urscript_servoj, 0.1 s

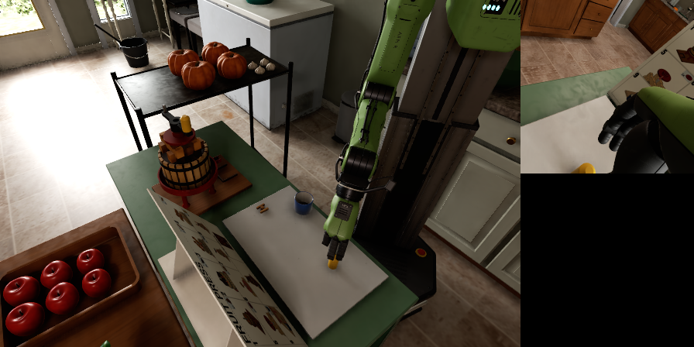R joints -3 4 94 -54 7, 471 -192 101, 0 0 -100, 100 -9 0, 35, tips 15 22 124, 23 72 126, 6 72 125, -10 41 66. Torso joints 877. Base. Camera 952 -202 771, -67 -28 -68, -37 93 -2
servoj([-0.0525, 0.0782, 1.6425, -0.9508, 0.1225])
rq_move(162)
set_thumb([0.015, 0.022, 0.124])
set_index([0.023, 0.072, 0.126])
set_middle([0.006, 0.072, 0.125])
set_ring([-0.010, 0.041, 0.066])
set_torso([0.877])
set_base([0.000, 0.000, 0.0000])

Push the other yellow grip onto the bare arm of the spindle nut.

servoj([-0.0517, 0.0795, 1.6404, -0.9492, 0.1237])
set_thumb([0.014, 0.021, 0.124])
set_index([0.024, 0.072, 0.126])
set_middle([0.005, 0.072, 0.125])
set_base([0.000, 0.000, -0.0030])
